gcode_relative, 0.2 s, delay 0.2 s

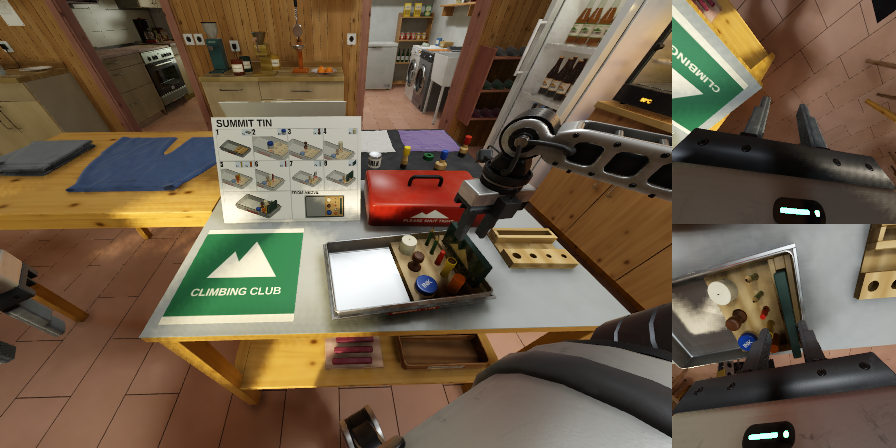R 303 -433 133, 0 0 -100, -28 -96 0, 38. L 385 289 158, -1 0 -100, -30 95 1, 38. Base. Head -24 43. Camera 115 -34 470, 67 -30 -68, -41 -91 0

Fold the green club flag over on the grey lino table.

T1 G91 G1 X14.9 Y31.7 Z-5.5 A-0.1 B-0.1 C7.9 S38.3
T2 G91 G1 X30.9 Y-23.8 Z-14.2 A-0.1 B-0.1 C8.5 S38.0
